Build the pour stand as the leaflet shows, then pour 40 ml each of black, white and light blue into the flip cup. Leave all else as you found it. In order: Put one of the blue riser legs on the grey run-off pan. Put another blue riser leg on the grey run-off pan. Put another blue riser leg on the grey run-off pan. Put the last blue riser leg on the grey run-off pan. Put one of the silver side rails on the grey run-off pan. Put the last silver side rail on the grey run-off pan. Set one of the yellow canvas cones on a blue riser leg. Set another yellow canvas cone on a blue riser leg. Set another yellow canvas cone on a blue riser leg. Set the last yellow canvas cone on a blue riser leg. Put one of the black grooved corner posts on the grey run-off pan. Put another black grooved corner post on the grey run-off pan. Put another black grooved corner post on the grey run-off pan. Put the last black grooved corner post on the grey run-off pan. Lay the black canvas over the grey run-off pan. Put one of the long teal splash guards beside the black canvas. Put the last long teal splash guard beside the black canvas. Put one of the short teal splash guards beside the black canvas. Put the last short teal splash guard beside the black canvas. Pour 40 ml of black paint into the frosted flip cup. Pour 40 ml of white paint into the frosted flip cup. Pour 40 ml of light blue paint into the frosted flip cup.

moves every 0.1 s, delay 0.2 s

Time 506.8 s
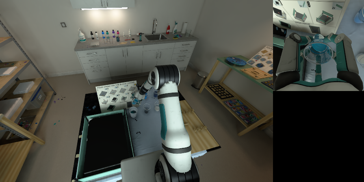C544 R502696424467592521578539451061t500462646i536489646m522532647r477531646l464489646e532565339

R547498530493499487500
R546500529492499487500
R544505528492499487500
R534519521495499490500
R522532514497499494500
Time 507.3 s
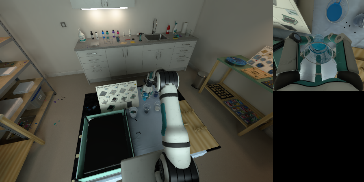C544 R527695440489599507585513448061t500462646i536489646m522531647r477531646l464489646e537579349

R510540506498499497500
R503542501
R499536498
R499527498
R500517499
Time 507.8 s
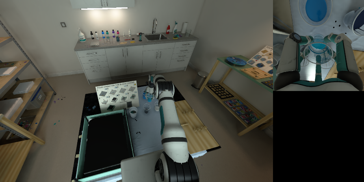C544 R538712446499600500586500449061t500462646i536489646m522531647r477531646l464489646e539601356

R500512499501500500500
R500505499
hold
hold
hold
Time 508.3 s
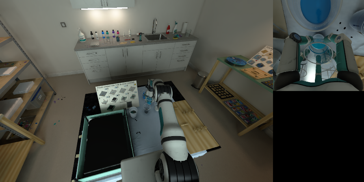C544 R537722446500600500586501449061t500462646i536489646m522531647r477531646l464489646e539608357

hold
hold
hold
hold
hold
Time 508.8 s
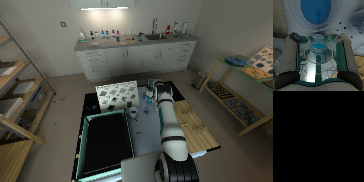C544 R537722446500600501586501449061t500462646i536489646m522531647r477531646l464489646e539608357

hold
Rt500503499i495501499m497496499r503496499l504501499
Rt500501500i499500500m500499500r500499500l501500500
Rt500499500i501500500m500501500r500501500l499500500
Rm500501500r500501500
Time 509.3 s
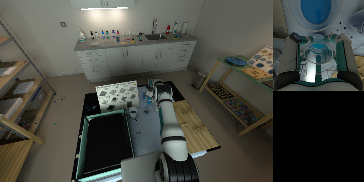C544 R537722446500600501586501449061t500462646i536489646m522532647r477531646l464489646e539608357

Rt500499500i501500500m500501500r500501500l499500500
Rt500499500m501501500r499501500
Rt500495500i505498500m503504500r497504500l495498500
Rt500492500i509497500m505506500r495507500l491497500
Rt500490500i510496500m506508500r494509500l489496500
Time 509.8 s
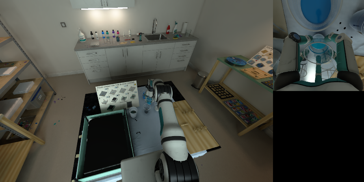C544 R537722446500600501586501449066t500460647i538488647m523534647r476533646l462488647e539608357

Rr496506500
Rl496498500
hold
R500493499
R500483499
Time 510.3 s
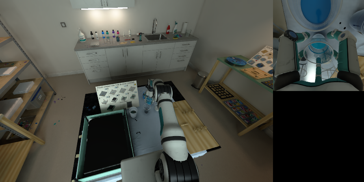C544 R537722446500600501586501449087t500449647i549484647m530542647r470542647l451484647e539608357

R501470499
R501462499
R501455498
R500451496
R500451488
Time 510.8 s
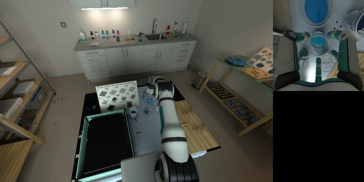C544 R537711446500600501586501449087t500449647i549484647m530542647r470542647l451484647e539599356

R500457475
R501468462
R501480453
R501488450
R501492453
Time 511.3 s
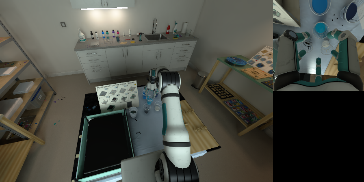C544 R537689437500600501586501449087t500449647i549484647m530542647r470542647l451484647e539576347

R501494461
R501495472
R501497484
hold
R500499498
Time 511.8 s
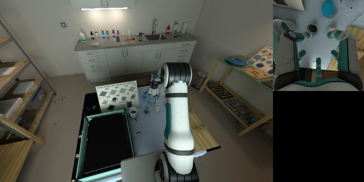C544 R538684416500600501586501449087t500449647i549484647m530542647r470542647l451484647e539559335

hold
hold
hold
hold
hold
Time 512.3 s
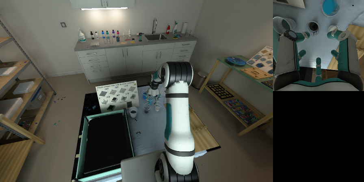C544 R538684414500600501586501449087t500449647i549484647m530542647r470542647l451484647e539558334

hold
hold
hold
hold
hold
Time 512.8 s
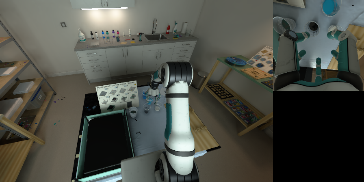C544 R538684414500600501586501449087t500449647i549484647m530542647r470542647l451484647e539558334

hold
hold
hold
hold
hold
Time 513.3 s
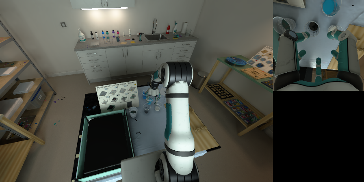C544 R538684414500600501586501449087t500449647i549484647m530542647r470542647l451484647e539558334

hold
hold
hold
hold
hold
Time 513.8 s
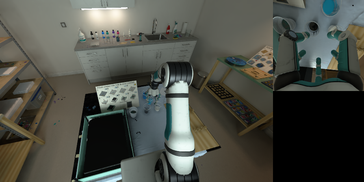C544 R538684414500600501586501449087t500449647i549484647m530542647r470542647l451484647e539558334

done
